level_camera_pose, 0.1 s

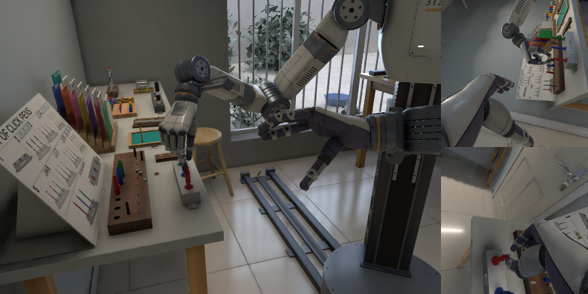R -98 337 731, 0 100 -3, -34 -3 -94, 5, tips 15 32 124, 16 62 125, 7 44 71, -10 40 64, -22 40 58. L 105 245 519, -83 52 -19, 47 49 -74, 96, tips 15 12 123, 21 -106 124, 4 -106 125, -13 -107 122, -28 -104 102. Base. Camera 453, -1 39 92, 100 4 0
R475584433500600497466497406005t500500500i500500500m500500500r500500500l500500500 L526561380417552481547549426096t500500500i500500500m500500500r500500500l500500500 B500500500

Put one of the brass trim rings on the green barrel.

R476580433500600497466497406007m499500502r500500501l500500501
